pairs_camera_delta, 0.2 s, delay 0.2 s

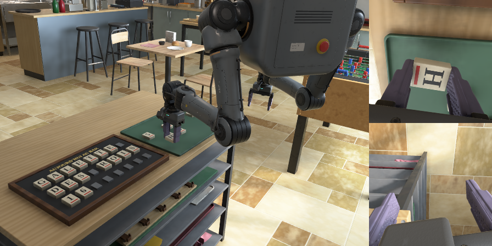R 399 -93 1805, -7 88 47, 92 23 -31, 94. L -54 59 1418, -4 91 41, -75 -30 59, 46. Base. Camera 688, 5 -91 -41

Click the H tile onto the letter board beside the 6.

R: position x=+0 y=+0 z=+0 | L: position x=-81 y=-10 z=-45 rotation rx=+0.0 ry=-1.1 rz=-0.5 grip=-3 | base forward=+0 left=+0 turn_left=+0.0
